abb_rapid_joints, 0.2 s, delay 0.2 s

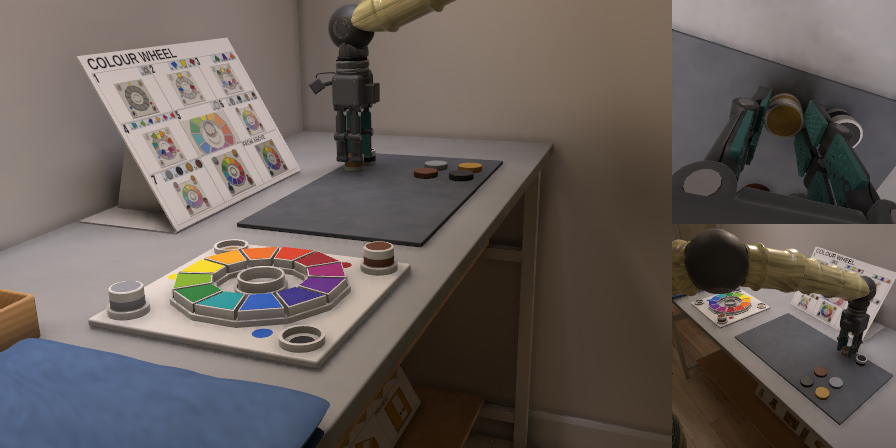R joints 117 46 34 67 -56 -67 -4, 873 -570 50, 0 0 -100, 15 -99 0, 35. Torso joints 552. Camera 143 639 343, 52 -80 -30, -85 -53 -3
MoveAbsJ [117.4,45.5,33.8,66.9,-55.9,-67.2,-3.6], vmax, fine, tool0;
g_MoveTo 35.2;
Set_torso [552.4];

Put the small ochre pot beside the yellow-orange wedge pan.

MoveAbsJ [122.1,44.8,33.9,72.1,-57.0,-69.2,1.5], vmax, fine, tool0;
g_MoveTo 31.5;
Set_torso [551.6];
